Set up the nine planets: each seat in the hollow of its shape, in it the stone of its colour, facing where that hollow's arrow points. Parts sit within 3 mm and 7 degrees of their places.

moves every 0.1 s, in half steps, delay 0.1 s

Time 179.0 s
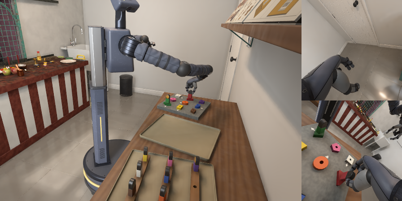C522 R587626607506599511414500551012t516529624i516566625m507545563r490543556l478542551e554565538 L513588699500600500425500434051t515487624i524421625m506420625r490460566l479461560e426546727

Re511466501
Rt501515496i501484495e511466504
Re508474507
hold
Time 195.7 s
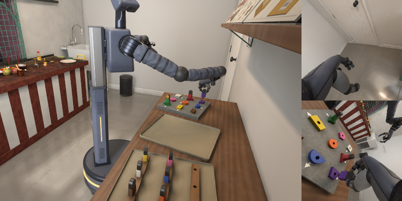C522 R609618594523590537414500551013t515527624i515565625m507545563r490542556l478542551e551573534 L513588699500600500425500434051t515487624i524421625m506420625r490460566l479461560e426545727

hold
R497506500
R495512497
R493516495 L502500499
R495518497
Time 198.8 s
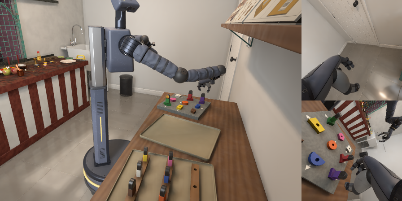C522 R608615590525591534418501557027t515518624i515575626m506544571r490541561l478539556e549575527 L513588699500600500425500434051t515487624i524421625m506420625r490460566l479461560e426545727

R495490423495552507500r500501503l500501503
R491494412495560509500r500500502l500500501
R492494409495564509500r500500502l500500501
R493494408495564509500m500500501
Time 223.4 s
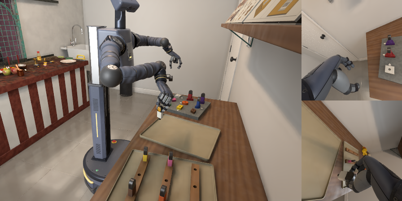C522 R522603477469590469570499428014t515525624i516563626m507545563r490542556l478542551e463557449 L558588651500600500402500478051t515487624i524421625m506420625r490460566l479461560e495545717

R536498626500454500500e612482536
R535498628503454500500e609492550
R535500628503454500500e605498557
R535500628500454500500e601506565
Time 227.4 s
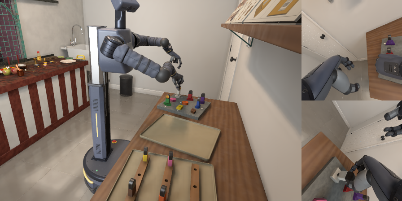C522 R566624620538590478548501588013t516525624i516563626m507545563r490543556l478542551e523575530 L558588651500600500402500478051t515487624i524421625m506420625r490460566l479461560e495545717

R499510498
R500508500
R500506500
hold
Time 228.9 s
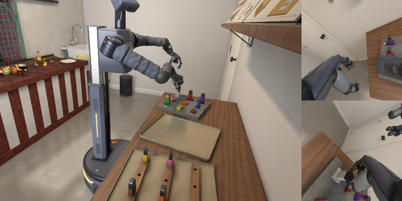C522 R566624620538590478548501588019t516522624i516567626m507545563r490543556l478542551e522576530 L558588651500600500402500478051t515487624i524421625m506420625r490460566l479461560e495545717

R500452497t499493500r500498506l500499503
R503458483498498501500m500500506r500499503l501498505
R511472467m500500506r500500502l501499504
R533482449500496500500r500500502
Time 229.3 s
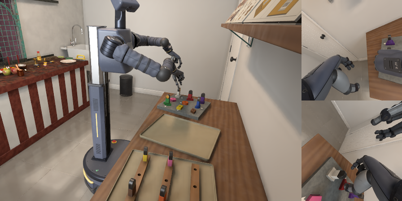C522 R567615617538590478548501588033t515514624i515579625m507543570r490541562l478540556e524571526 L558588651500600500402500478051t515487624i524421625m506420625r490460566l479461560e495545717

R559484431502492499500l500500502
R577486415500492500500t500501500r500500502
R585488402500492500500r500500502l500500501e499470430
R573490386500492500500e491470415
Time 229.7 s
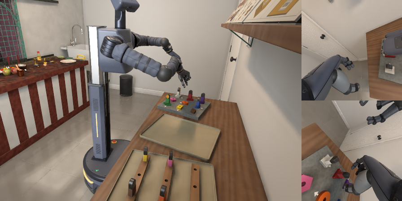C522 R578612604539590480544501590033t515514624i515580625m506544574r490541564l478539559e525568516 L558588651500600500402500478051t515487624i524421625m506420625r490460566l479461560e495545717

R553492371500494500500r500499501e480476406
R537494363500494500500r500499501e469480402
R527496360500492500500
R516504358501494502500
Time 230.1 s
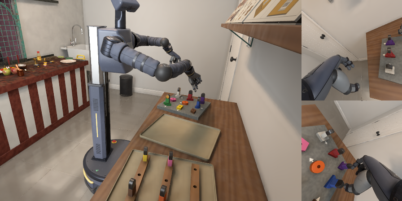C522 R591610577541590482539501592032t515514624i515580625m506544574r490541565l478539559e521562496 L558588651500600500402500478051t515487624i524421625m506420625r490460566l479461560e495545717

R507508359501494502500
R497518359500494500500
R489524361500494500500
R480524362500494500500e435494433
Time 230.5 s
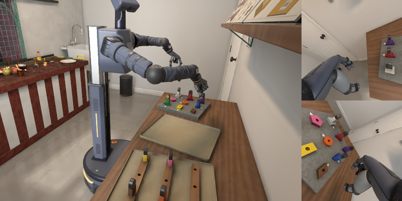C522 R593612545541590485534501594032t515514624i515580625m506544574r490540566l478539559e509560476 L558588651500600500402500478051t515487624i524421625m506420625r490460566l479461560e495545717

R473520362500494500500e430492437
R461514363498494501500e424494442
R455506365498494501500e420492447
R446502369500494500500e419490452
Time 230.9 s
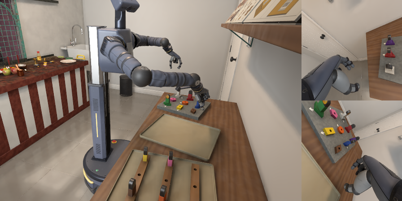C522 R585616511542590487529501596032t515514624i515580625m506544574r490540566l478539559e488559459 L558588651500600500402500478051t515487624i524421625m506420625r490460566l479461560e495545717

R438502372500494500500e418488458
R429500376498494501500
R422500381498492501500
R414500387501492502500
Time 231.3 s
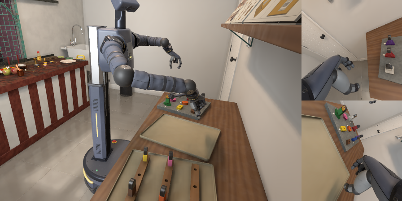C522 R571616483543590488525501597032t515514624i515580625m506544574r490540566l478539559e469556450 L558588651500600500402500478051t515487624i524421625m506420625r490460566l479461560e495545717

R406500393501492502500
R405500401498492501500
R408500406498492501500
R415500406500490500500
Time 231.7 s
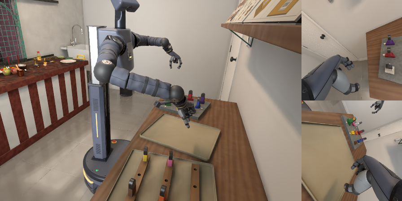C522 R553616462543590491520501598032t515514624i515580625m506544574r490540566l478539559e455551447 L558588651500600500402500478051t515487624i524421625m506420625r490460566l479461560e495545717

R426500403501490502500
R440502395500492503500
R454502391498492501500
R468506393500492500500e536516502
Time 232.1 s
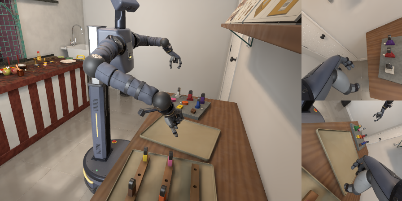C522 R536616440543590494513501599032t515514624i515580625m506544574r490540566l478539559e447547446 L558588651500600500402500478051t515487624i524421625m506420625r490460566l479461560e495545717

R477510403500494503500
R487510431498496501500
R493512463
R498510484
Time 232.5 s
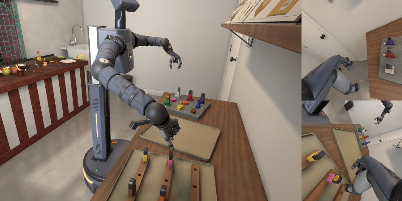C522 R530617420544590496508500600032t515514624i515580625m506544574r490540566l478539559e455551447 L558588651500600500402500478051t515487624i524421625m506420625r490460566l479461560e495545717

R501506494
R502504499
hold
hold
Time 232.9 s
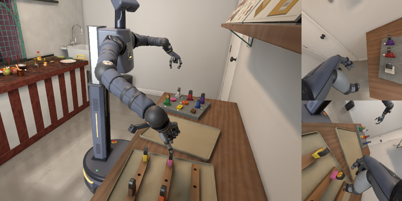C522 R530619418544590496508501600032t515514624i515580625m506544574r490540566l478539559e458553448 L558588651500600500402500478051t515487624i524421625m506420625r490460566l479461560e495545717

hold
hold
R499510498t500505500i500495500
R498520497501500502500
R499530498t500505500i500495500
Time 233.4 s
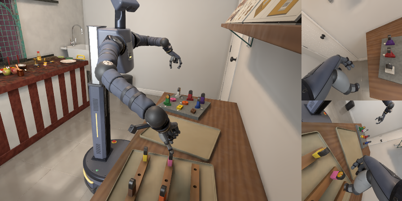C522 R530621418544590496508501600029t515516625i515577625m506544574r490540566l478539559e459554448 L558588651500600500402500478051t515487624i524421625m506420625r490460566l479461560e495545717

R499536498t500504500i500495500
R497536500t500504500
R497528500t500504500i500496500
R500520500t500504500i500496500
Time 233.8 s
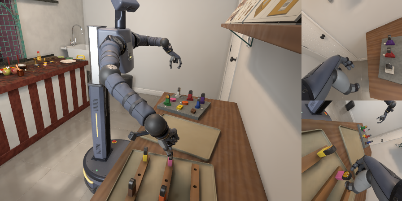C522 R529627417543590496508500600022t515521625i515572625m507544574r490540566l478539559e462557449 L558588651500600500402500478051t515487624i524421625m506420625r490460566l479461560e495545717

R500512500t500505500i500496500
R500506500t500505500i500496500
Rt500505500i500496500
Rt500502500i500496500
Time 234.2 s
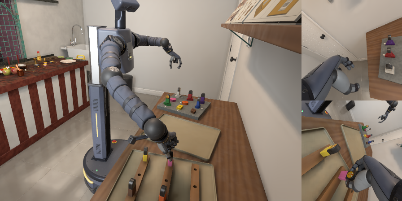C522 R529630417543590496508500600015t515526625i515568625m507544574r490540566l478539559e464559450 L558588651500600500402500478051t515487624i524421625m506420625r490460566l479461560e495545717

Rt500504499i500497499
Rt500510497i501492497m500500498r500500498l501500498
Rt501516496i502486496m500500497r500500497
R500498500t501516496i502485496m500500497l501500497
R500488500t501515496m500500497r500500497
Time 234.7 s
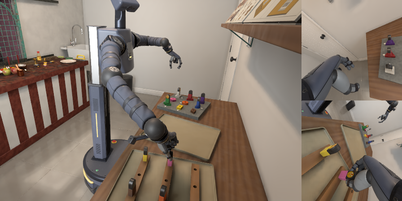C522 R529631417543590496508500600012t515528624i515566625m507544572r490540564l479539558e464559450 L558588651500600500402500478051t515487624i524421625m506420625r490460566l479461560e495545717

R502476499502500499500m500500497r500500497l501500498
R502466503m500500497l500500498
R501462509m500500497r500500497l500500498
R502470530500502500500
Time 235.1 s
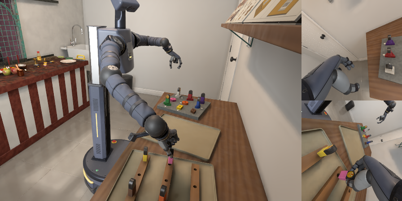C522 R530625418543590497508500600011t515529624i515566625m507544568r490540561l479539555e460556449 L558588651500600500402500478051t515487624i524421625m506420625r490460566l479461560e495545717

R505482555500504500500m500500497r500501497l500501498
R510488579500506500500
R511488598500506500500m500500497r500501498l500501498
R512486609502508499500
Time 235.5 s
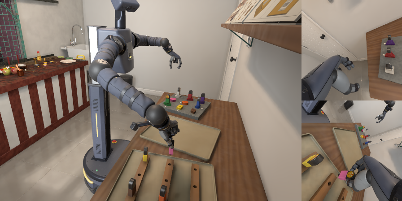C522 R531622429543590495511500599011t515529624i515566625m507544565r490541558l479540553e451550447 L558588651500600500402500478051t515487624i524421625m506420625r490460566l479461560e495545717

R513486611502508499500
R512488609502508499500m500501499r499501499l500501499
R514490608502508499500
R515494610502506499500
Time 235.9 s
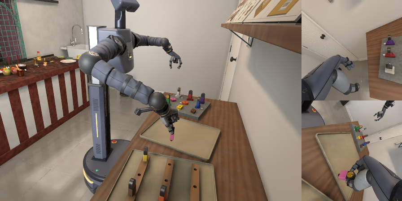C522 R534619453543590492517500598012t515529624i515566625m507544563r490541557l478541552e442543446 L558588651500600500402500478051t515487624i524421625m506420625r490460566l479461560e495545717

R515496610502506499500r500502499
R513498611500508500500
R513498611500508500500
R515498610502508499500
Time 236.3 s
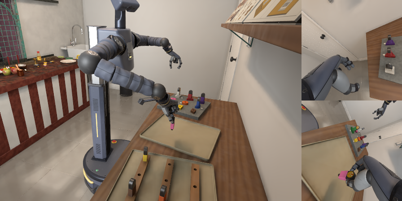C522 R537618480542590489524500597012t515529624i515566625m507545563r490543556l478542551e443545446 L558588651500600500402500478051t515487624i524421625m506420625r490460566l479461560e495545717

R515498610502508499500e537522500
R512498609500508500500e547528503
R514496608500508500500
R512500609500508500500
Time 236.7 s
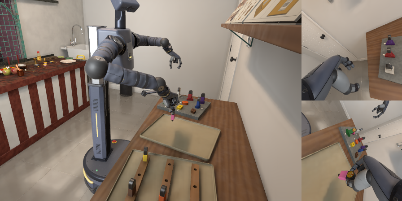C522 R540618504541590487529500596012t515529624i515566625m507545563r490543556l478542551e453552447 L558588651500600500402500478051t515487624i524421625m506420625r490460566l479461560e495545717

R514498608500508500500
R515496610502508499500
R515494610502508499500
R513488607500508500500
